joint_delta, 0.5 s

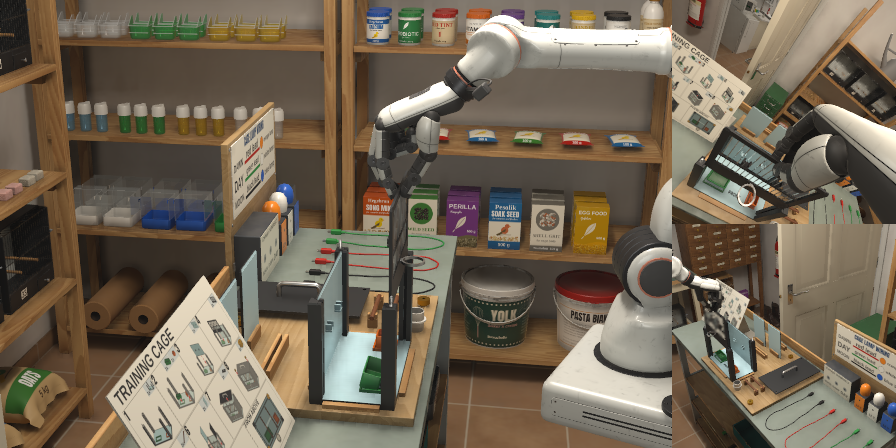R joints -28 -27 116 -22 58 -6, 452 208 381, 9 3 -100, 93 35 9, 0, tips 22 57 176, 34 76 178, 9 76 178, -15 61 80, -31 59 72. Torso joints 516. Base. Camera -323 1701 889, 49 -81 -32, -86 -52 -1

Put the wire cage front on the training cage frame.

R497492613516371563500t506537483i495481492m498480489r500500500l501500500
